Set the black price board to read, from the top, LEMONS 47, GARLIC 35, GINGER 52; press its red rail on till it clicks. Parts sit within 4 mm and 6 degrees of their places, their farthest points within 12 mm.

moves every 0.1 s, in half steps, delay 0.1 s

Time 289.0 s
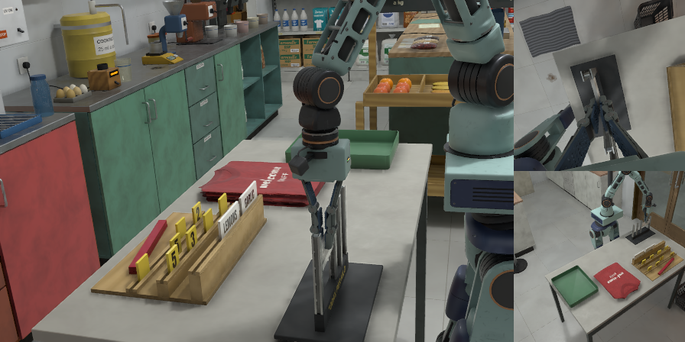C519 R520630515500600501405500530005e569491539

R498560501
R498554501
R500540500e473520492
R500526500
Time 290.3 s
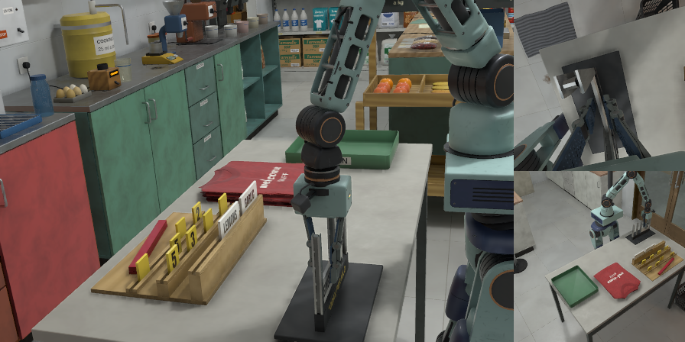C519 R520643515499600500405499531028e561498535

hold
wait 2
R500484500
R498466501
R492448503
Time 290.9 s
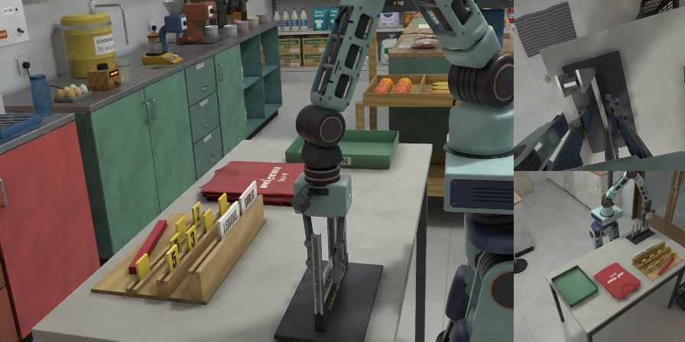C519 R520641515499600500405499531028e563496536

R480438506
R451448514
R426468523
R411480529
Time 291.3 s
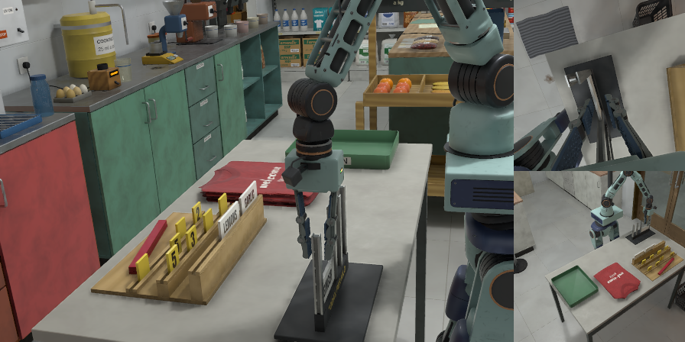C519 R513629517499600500405499531028e565494541

R409484530
R407488534
R408496538
R408504546
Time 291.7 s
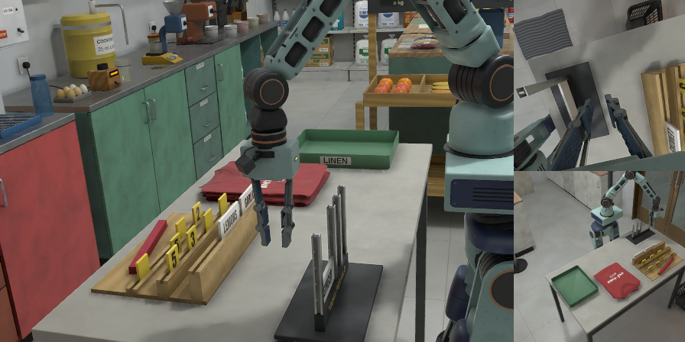C519 R493626525500600501405500531028e555499543

R408508550498498501500
R412512552e445542530
R411512553e446546531
R408510553
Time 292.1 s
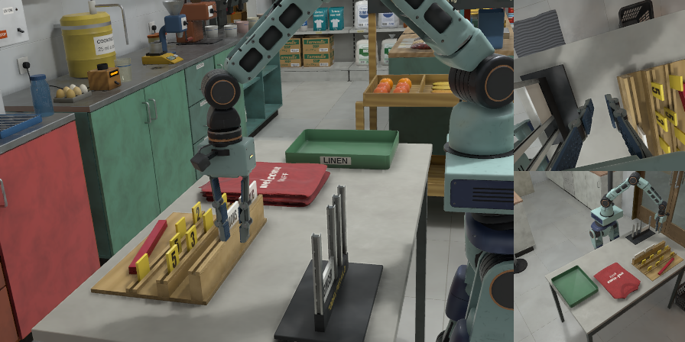C519 R474628536501600500405500530028e542509549

R411510553
R411512553
R414516551
R425526543498502501500
